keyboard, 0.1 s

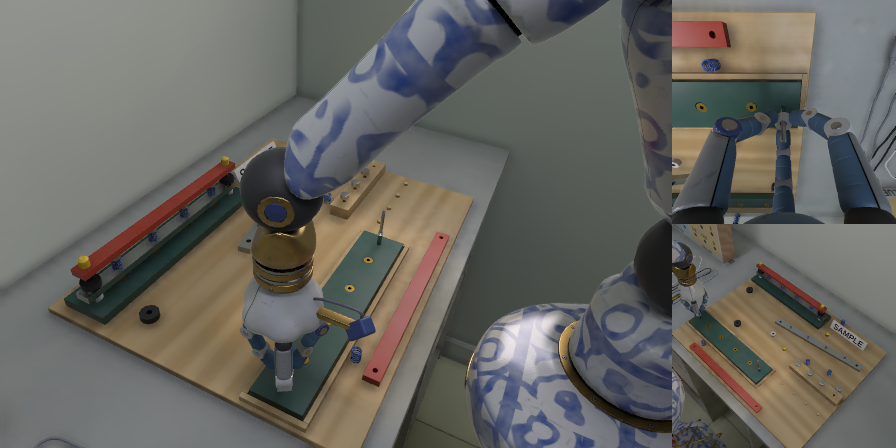R -31 489 356, 0 100 0, -82 0 -57, 16, tips 0 -17 147, 14 7 146, -14 7 146. Base. Camera 564, 4 61 79, 100 -6 0

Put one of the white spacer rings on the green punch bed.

> f8 x15
